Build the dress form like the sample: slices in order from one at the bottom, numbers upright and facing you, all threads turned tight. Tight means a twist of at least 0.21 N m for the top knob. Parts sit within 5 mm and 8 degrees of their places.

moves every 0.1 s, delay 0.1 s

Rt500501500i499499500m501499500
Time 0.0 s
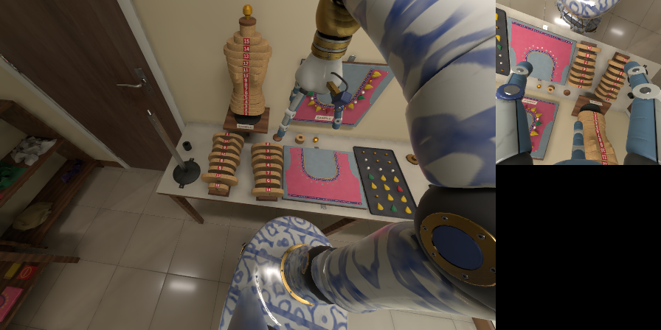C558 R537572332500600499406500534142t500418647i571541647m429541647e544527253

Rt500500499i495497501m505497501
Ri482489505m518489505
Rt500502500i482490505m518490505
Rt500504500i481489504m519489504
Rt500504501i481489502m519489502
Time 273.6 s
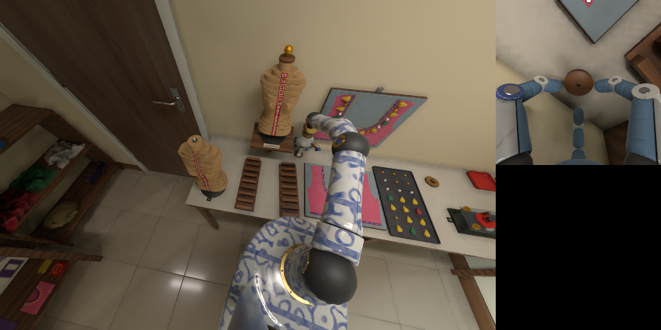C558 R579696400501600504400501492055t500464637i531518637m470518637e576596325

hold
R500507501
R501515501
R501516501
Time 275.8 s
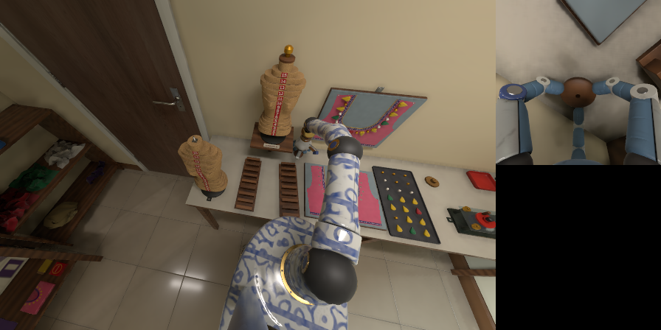C558 R580704400501600505400501492047t500468634i527515634m472517635e576602326

R500489500
R501482499
R501475495499500501500
R501470489
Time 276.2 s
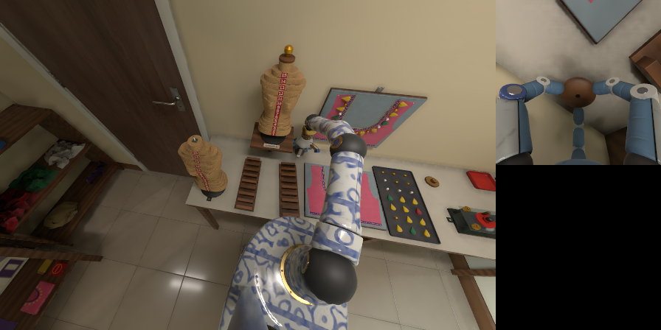C558 R580697399501600504400501492047t500468634i527515634m472517635e577596325

R501466478498501500500
R499463468498502500500
R496462463497502501500
R492462462497502501500
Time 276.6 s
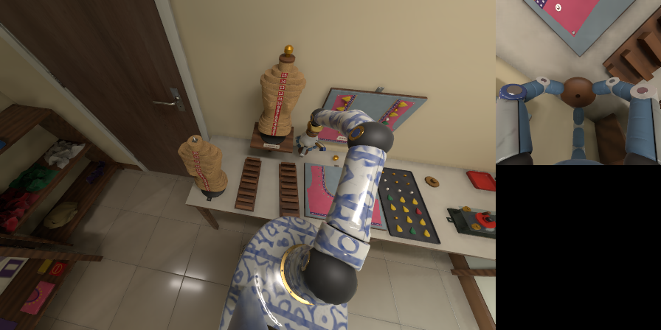C558 R579683389501600503400501494047t500468634i527515634m472517635e579581319

R487463464497502501500
R482464466497502501500m505495497
R475464470497502500500
R470465474497501500500
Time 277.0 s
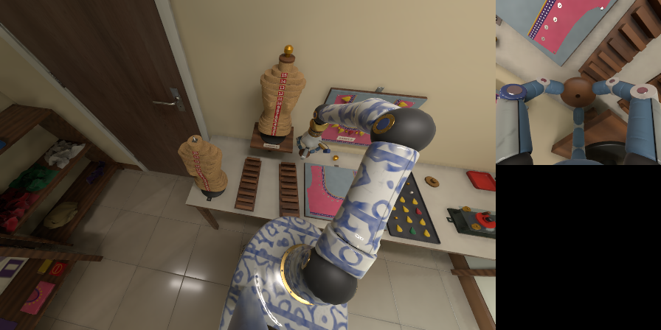C558 R573667374500600500400500497047t500468634i527515634m472516635e578561308

R464466479497500500500
R460467483497500500500
R457469488
R455470491498500500500
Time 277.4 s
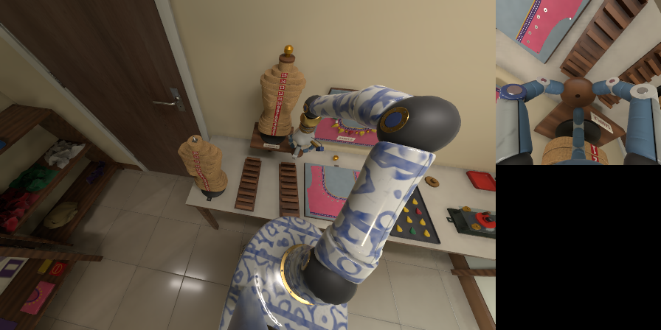C558 R557653365501600497400501498047t500468634i527515634m472516635e569549299

R454471493
R453472495499500500500
R453473496
R453473497
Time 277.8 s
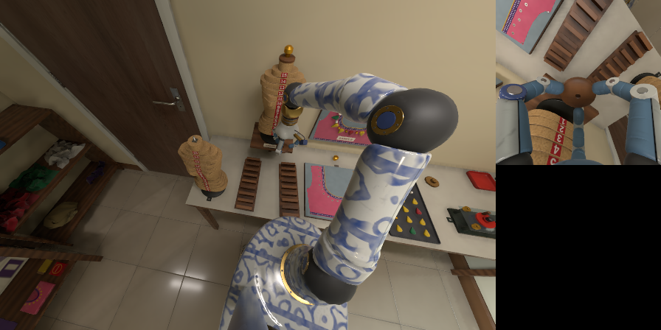C558 R537640362502600496400502498047t500468634i527515634m472516635e560543295

R454474497500499500500
R454474498
R453474498500500500500
R454474498i497498499m505494497
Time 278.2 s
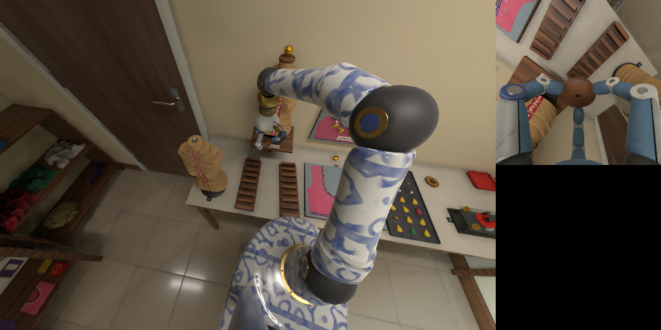C558 R516628361503600497400502497047t500468634i527515634m472516635e551541294

R454473497
R454473496501500500500
R454474496
R453475496501500501500
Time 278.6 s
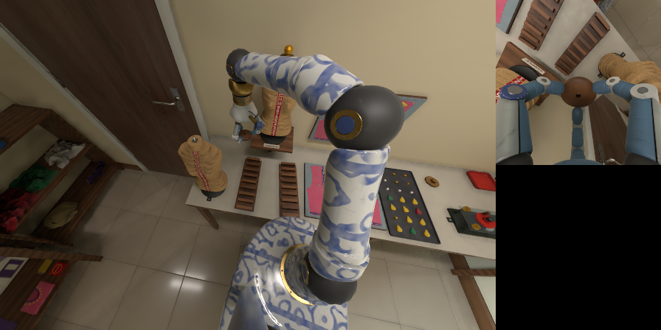C558 R496616359503600497400503497047t500469634i528515635m471514635e543542296

R452476495502500501500
R452478493502500501500
R451480493502500501500
R450484493503500501500i495497499m506497498
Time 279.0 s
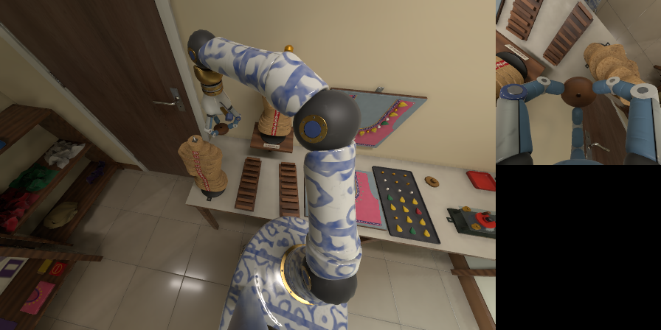C558 R475606357502600500400502497047t500469634i528515635m471514635e532546299

R452488492503500501500
R456492492502500501500
R466496494502500501500
R477499496
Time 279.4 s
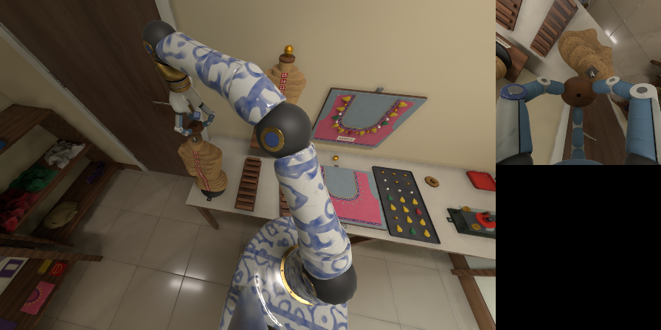C558 R455601354501600503400502498047t500469634i528515636m472515635e517553301

R489499498
Ri494498497m506498497
hold
hold
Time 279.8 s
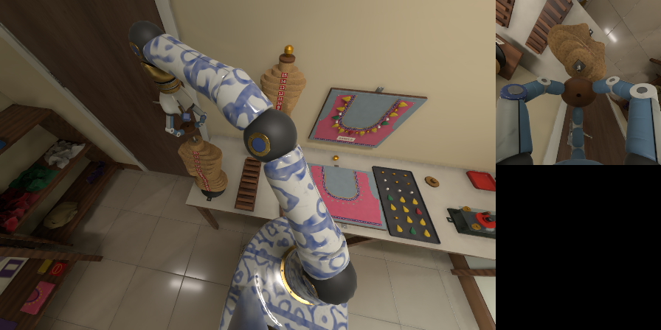C558 R450601353501600504400501498047t500469634i528515636m472515635e511556301

hold
Rt500503497i494497495m506497496
Rt500497500i504502499m496502500
hold
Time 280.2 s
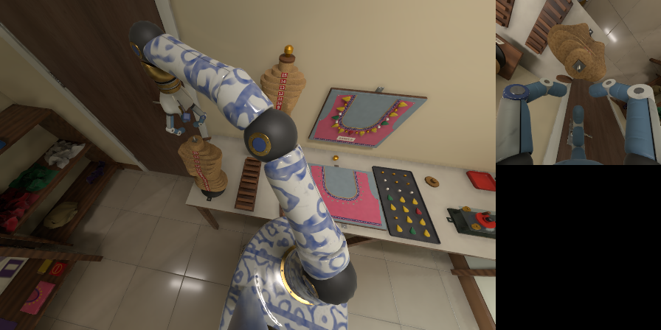C558 R450601353501600504400501498035t500473631i521513631m479512631e511556301

hold
hold
hold
hold
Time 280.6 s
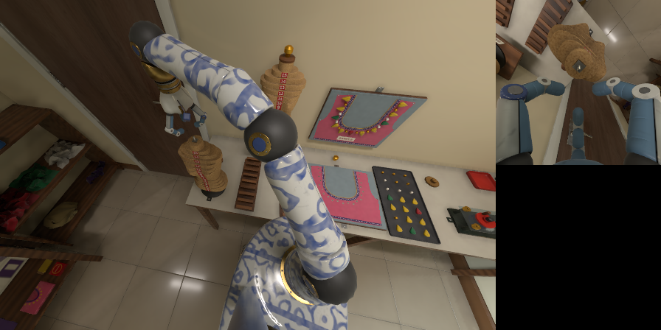C558 R450601353501600504400501498045t500470632i527515632m473515632e511556301

R497503505501502499500t500496503i504502504m496503504
R495508511502505498500t500495504
R493515517502509497500i503502504
R494518519502510497500
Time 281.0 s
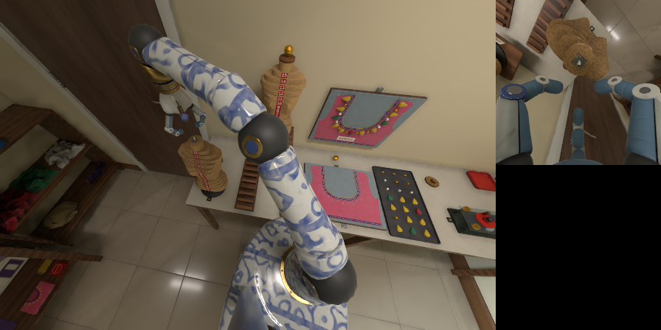C558 R449603356503600505400503503053t500466636i530517635m470517636e508559302

R496517516502509497500
R498513511502507498500
R499507505
hold
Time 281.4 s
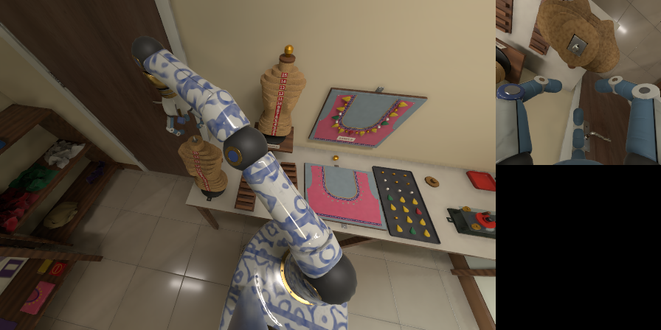C558 R448610363507600507401506515055t500465636i531518637m469518636e500570304

hold
hold
B501503500
B503511500
B506523501
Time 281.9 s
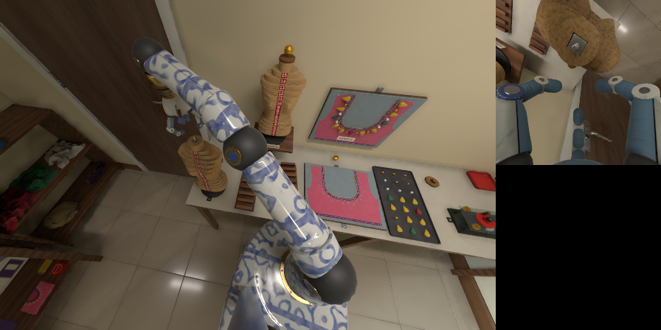C558 R447610363507599507401506515055t500465636i531518637m469518636e499570305

B509533501
B511540501
B512542501
B512541501
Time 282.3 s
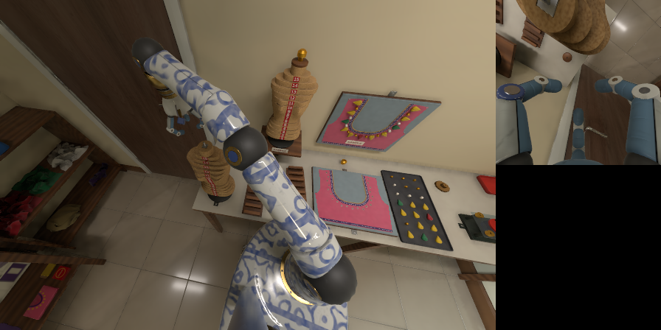C558 R447610363507599507401506515055t500465636i531518637m469518636e500570304

B510536501
B507527501
B504516501
hold
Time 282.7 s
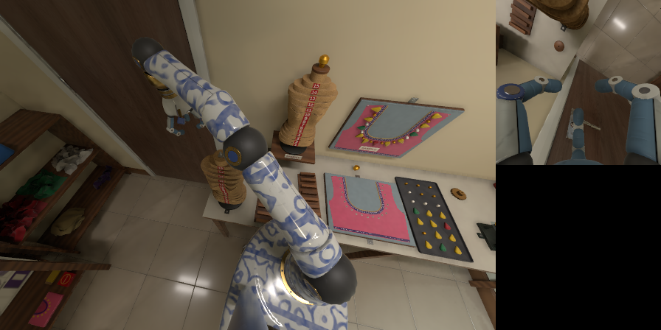C558 R448610363508599507401506515055t500465636i531518637m469518636e500570304

hold
hold
hold
hold
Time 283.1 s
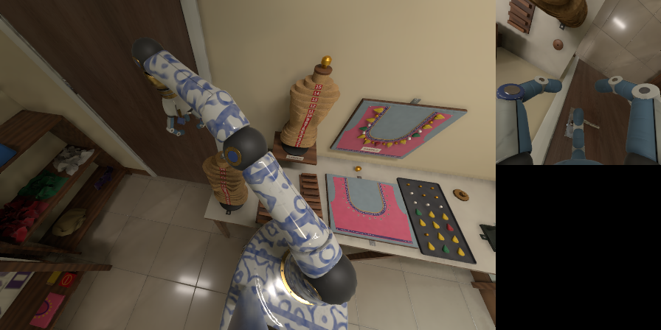C558 R447610363507599507401506515055t500465636i531518637m469518636e499570305

hold
R501506504500503499500
R501515509501506498500
R503528514501511498500
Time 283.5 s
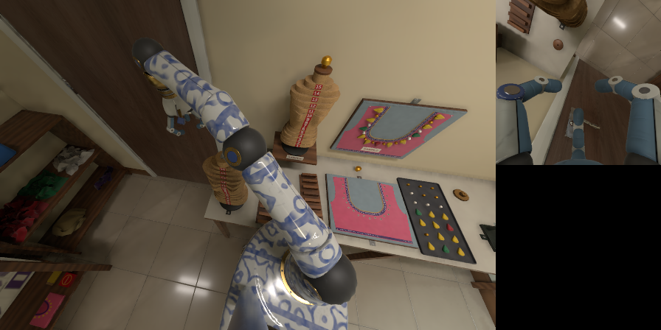C558 R448611363508599507402507517055t500465636i531518637m469518636e498572305

R506537516501514497500
R509544517501516497500
R510547517501517497500
R513547515500517498500
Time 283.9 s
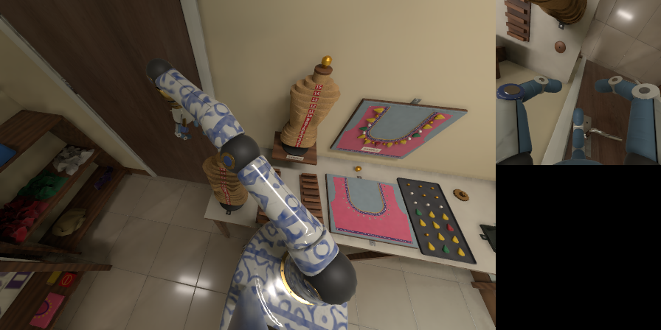C558 R450627370514599506407511536055t500465636i531518637m469518636e497581308

R514549513500516498500
R516548511500515499500
R517548508500514500500
R520547504500513502500
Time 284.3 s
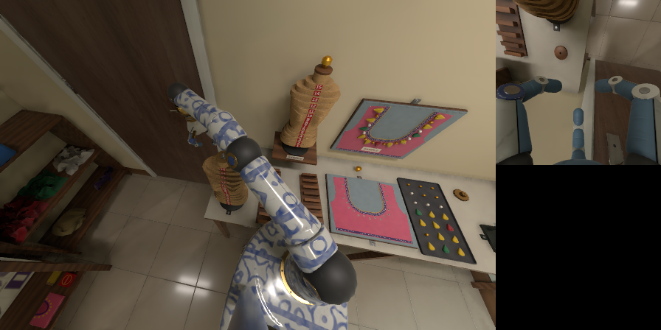C558 R457648376518598502420514558055t500465636i531518637m469518636e499589314

R521547501501512503500
R524545498501511504500
R526544494501509505500
R528542492501508506500e528488509
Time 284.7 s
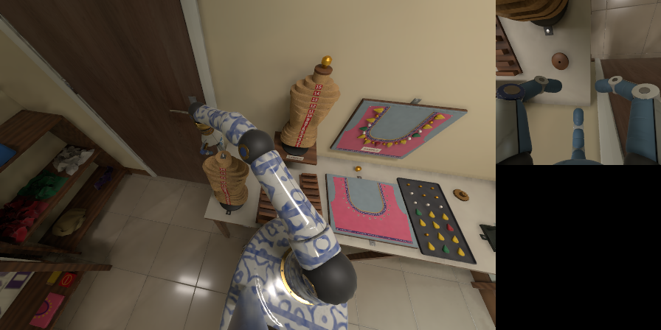C558 R466670376515599499432511572055t500465636i531518637m469518636e508586318

R529542490501508506500e528492509
R528539489501507507500
R526535489501505507500
R521526492500504506500
